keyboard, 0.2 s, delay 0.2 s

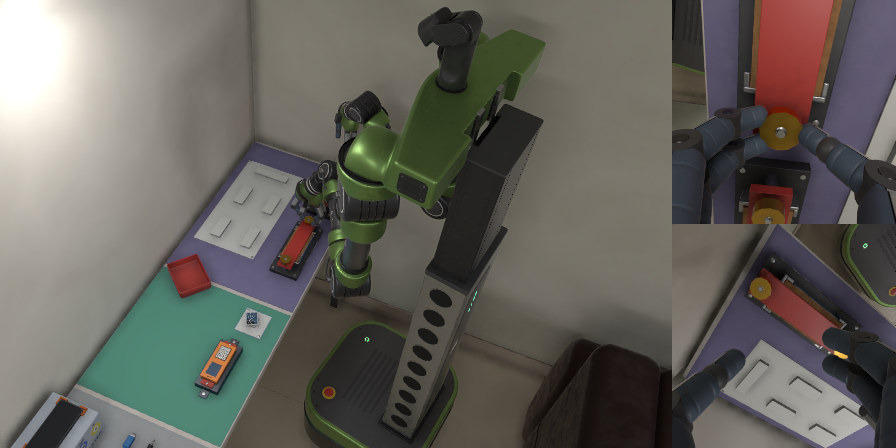R 121 1428 1559, -11 99 6, 34 9 -94, 58, tips 0 -39 145, 12 37 146, -12 37 146. L 22 1575 1361, 1 100 -1, -94 1 34, 21, tips 0 19 145, 12 -20 146, -12 -18 146. Base. Camera 2445, 5 76 65, 100 -7 0

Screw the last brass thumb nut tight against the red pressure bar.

L> z3 thumb 0 13 4 index 0 -11 3 middle 0 -9 3
